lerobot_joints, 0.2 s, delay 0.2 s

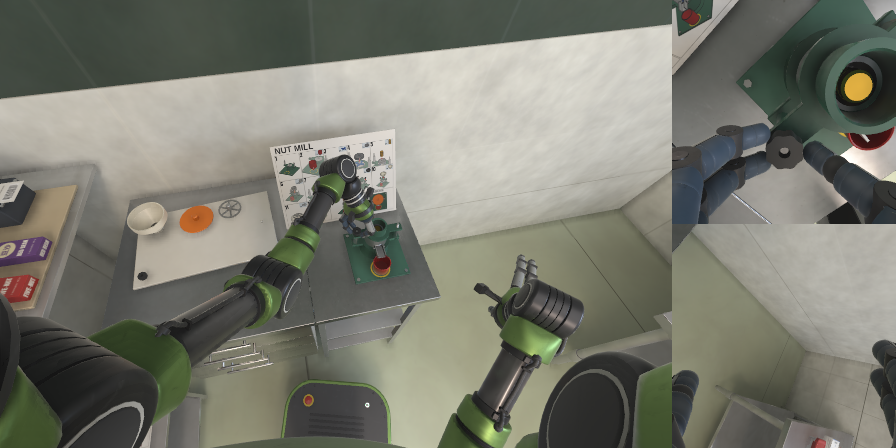R joints 29 -21 141 0 -108 0, 389 -392 246, 69 -38 -62, 55 -30 78, 126, tips 0 -75 146, 12 74 147, -12 74 147. L joints -19 33 61 41 -101 82, 593 -28 134, -1 -1 -100, -53 -85 1, 24, tips 0 23 145, 12 -19 146, -12 -16 145. Torso joints 825. Base. Camera 106 3 918, 54 4 -84, 7 -100 0
{"right_j1.pos": 29.3, "right_j2.pos": -20.6, "right_j3.pos": 140.7, "right_j4.pos": 0.1, "right_j5.pos": -108.4, "right_j6.pos": -0.5, "right_grip.pos": 100, "right_thumb_x.pos": 0.0, "right_thumb_y.pos": -74.9, "right_thumb_z.pos": 145.6, "right_index_x.pos": 11.5, "right_index_y.pos": 73.7, "right_index_z.pos": 146.7, "right_middle_x.pos": -11.5, "right_middle_y.pos": 73.7, "right_middle_z.pos": 146.7, "left_j1.pos": -18.6, "left_j2.pos": 32.8, "left_j3.pos": 61.1, "left_j4.pos": 40.5, "left_j5.pos": -101.3, "left_j6.pos": 82.5, "left_grip.pos": 19, "left_thumb_x.pos": 0.0, "left_thumb_y.pos": 23.2, "left_thumb_z.pos": 144.6, "left_index_x.pos": 11.5, "left_index_y.pos": -18.9, "left_index_z.pos": 145.6, "left_middle_x.pos": -11.5, "left_middle_y.pos": -16.2, "left_middle_z.pos": 145.1, "t1.pos": 824.9, "forward.pos": 0.0, "left.pos": 0.0, "turn_left.pos": 0.0}

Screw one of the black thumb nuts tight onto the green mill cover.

{"right_j1.pos": 29.2, "right_j2.pos": -20.5, "right_j3.pos": 140.6, "right_j4.pos": 0.1, "right_j5.pos": -108.5, "right_j6.pos": -0.4, "right_grip.pos": 100, "right_thumb_x.pos": 0.0, "right_thumb_y.pos": -74.8, "right_thumb_z.pos": 145.6, "right_index_x.pos": 11.5, "right_index_y.pos": 73.6, "right_index_z.pos": 146.8, "right_middle_x.pos": -11.5, "right_middle_y.pos": 73.6, "right_middle_z.pos": 146.8, "left_j1.pos": -21.1, "left_j2.pos": 20.1, "left_j3.pos": 81.0, "left_j4.pos": 27.0, "left_j5.pos": -69.5, "left_j6.pos": 136.9, "left_grip.pos": 18, "left_thumb_x.pos": 0.0, "left_thumb_y.pos": 20.3, "left_thumb_z.pos": 145.6, "left_index_x.pos": 11.5, "left_index_y.pos": -17.3, "left_index_z.pos": 146.7, "left_middle_x.pos": -11.5, "left_middle_y.pos": -17.5, "left_middle_z.pos": 147.1, "t1.pos": 825.0, "forward.pos": 0.0, "left.pos": -0.1, "turn_left.pos": 0.0}
